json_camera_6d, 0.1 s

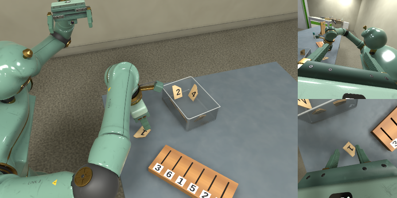R -18 68 859, 26 60 76, 37 66 -65, 50. L -247 -232 836, 23 74 -64, -97 19 -14, 110. Camera 716, 0 -71 -71
{"right": {"position": [-0.018, 0.068, 0.859], "rotation": [0.891, -0.450, 0.051, 0.371, 0.660, -0.653], "gripper": 0.050}, "left": {"position": [-0.247, -0.232, 0.836], "rotation": [-0.020, -0.651, -0.759, -0.973, 0.189, -0.136], "gripper": 0.110}}

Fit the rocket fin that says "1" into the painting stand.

{"right": {"position": [-0.021, 0.072, 0.859], "rotation": [0.808, -0.588, 0.036, 0.481, 0.622, -0.618], "gripper": 0.050}, "left": {"position": [-0.247, -0.232, 0.836], "rotation": [-0.020, -0.650, -0.760, -0.973, 0.189, -0.136], "gripper": 0.110}}
